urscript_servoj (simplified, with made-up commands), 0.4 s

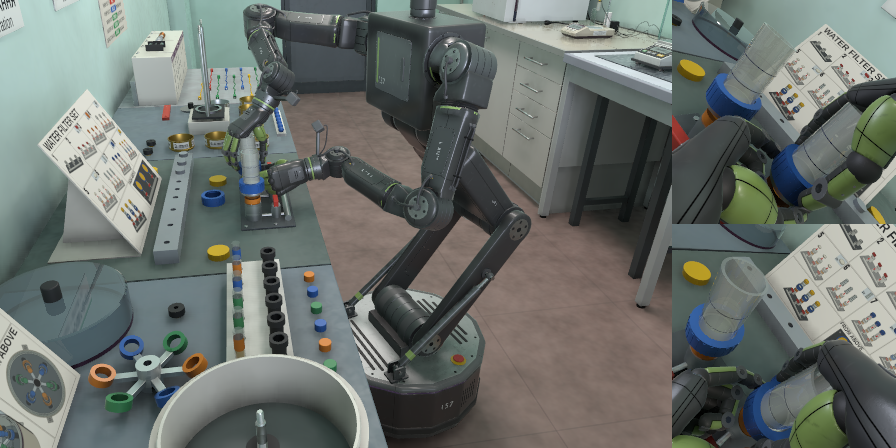R joints 98 36 -112 120 47 -66 89, 461 -83 889, 1 0 -100, 99 17 1, 57, tips 16 9 124, 23 82 126, 3 80 125, -12 73 122, -28 74 109. L joints 21 16 -71 107 -48 -63 157, 452 -79 859, 61 -76 -22, -78 -62 1, 28, tips 15 -19 124, 15 -79 126, 6 -45 63, -10 -43 56, -22 -42 51. Torso joints 390. Base. Camera 822 1194 1409, -38 -80 -47, -90 43 1
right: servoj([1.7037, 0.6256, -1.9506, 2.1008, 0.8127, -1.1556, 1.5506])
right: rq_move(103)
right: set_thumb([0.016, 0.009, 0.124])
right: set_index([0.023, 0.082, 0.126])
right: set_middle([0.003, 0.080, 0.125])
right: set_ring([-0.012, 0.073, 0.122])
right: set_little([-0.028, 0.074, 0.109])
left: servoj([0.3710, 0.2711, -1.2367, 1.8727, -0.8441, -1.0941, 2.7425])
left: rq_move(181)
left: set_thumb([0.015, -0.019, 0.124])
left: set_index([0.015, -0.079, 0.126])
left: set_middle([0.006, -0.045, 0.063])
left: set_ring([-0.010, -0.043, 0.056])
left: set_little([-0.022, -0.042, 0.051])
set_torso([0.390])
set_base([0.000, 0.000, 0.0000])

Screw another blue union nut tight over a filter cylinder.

right: servoj([1.7022, 0.6251, -1.9500, 2.1017, 0.8108, -1.1596, 1.5534])
right: rq_move(70)
right: set_thumb([0.015, 0.005, 0.125])
right: set_index([0.021, 0.088, 0.126])
right: set_middle([0.004, 0.089, 0.125])
right: set_ring([-0.012, 0.088, 0.122])
right: set_little([-0.028, 0.090, 0.109])
left: servoj([0.3693, 0.2698, -1.2364, 1.8743, -0.8440, -1.0977, 2.7406])
left: rq_move(221)
left: set_thumb([0.019, -0.036, 0.122])
left: set_index([0.017, -0.060, 0.123])
left: set_ring([-0.011, -0.043, 0.055])
set_base([0.000, 0.000, -0.0001])
